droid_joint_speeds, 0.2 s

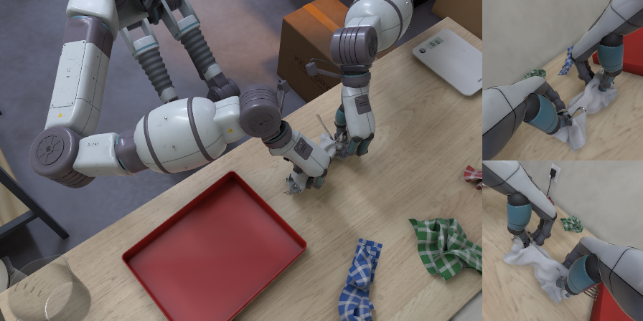R joints 109 42 -64 110 63 -78 42, 769 -69 903, -5 8 -100, 93 38 -2, 0, tips 24 50 153, 29 69 155, 6 62 154. L joints 114 42 -70 113 59 -79 57, 762 60 903, -3 -9 -100, -98 21 1, 0, tips 23 -52 152, 29 -73 154, 6 -65 154. Torso joints 279. Base. Camera 1069 -467 1790, -41 29 -87, 58 82 0

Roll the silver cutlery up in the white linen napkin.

[-0.03, 0.00, -0.01, -0.01, -0.03, 0.03, -0.01, 1.00, 0.000, 0.000, 0.000, 0.000, 0.000, 0.000, 0.000, 0.000, 0.000, -0.04, 0.00, -0.01, -0.01, -0.03, 0.03, -0.01, 1.00, 0.000, 0.000, 0.000, 0.000, 0.000, 0.000, 0.000, 0.000, 0.000, 0.000, 0.000, 0.000, 0.00]
